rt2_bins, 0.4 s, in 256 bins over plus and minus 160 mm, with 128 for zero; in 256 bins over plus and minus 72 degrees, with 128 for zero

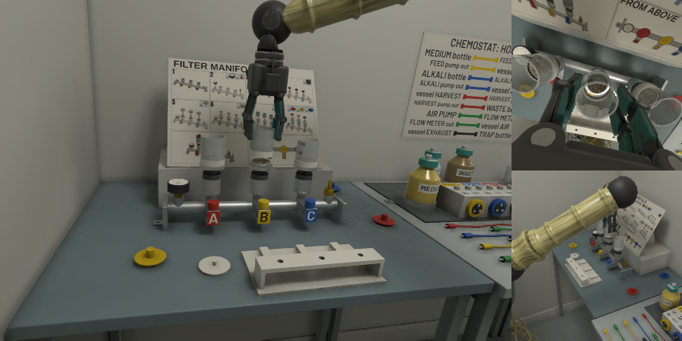R 771 -250 229, 0 0 -100, -49 -87 0, 53. Camera 227 265 362, 70 -65 -29, -66 -75 8

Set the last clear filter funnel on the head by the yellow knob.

0 126 128 119 128 128 128 153
